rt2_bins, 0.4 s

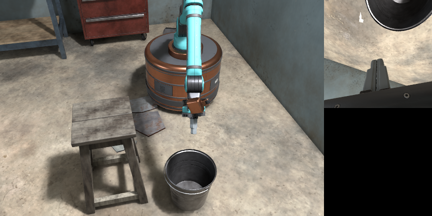R 993 -218 544, 55 -13 -82, -36 86 -37, 0. Camera 1938 -553 1531, -75 15 -64, 21 98 -2

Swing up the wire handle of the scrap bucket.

0 111 118 108 147 117 95 142
